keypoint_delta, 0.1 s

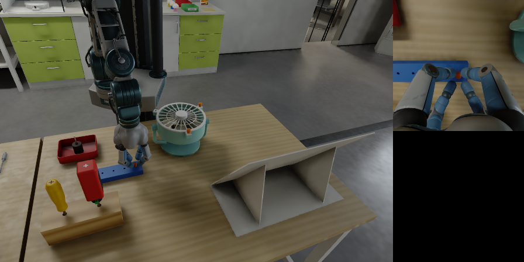R -167 600 570, 0 100 0, 91 0 -41, 21, tips 0 -20 157, 20 0 158, 0 20 157, -20 0 157. Base. Camera 654, 5 62 78, 100 -8 0

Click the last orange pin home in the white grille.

R500513500500500500500500500t500500500i500500500m500499500r500500500 B500500500
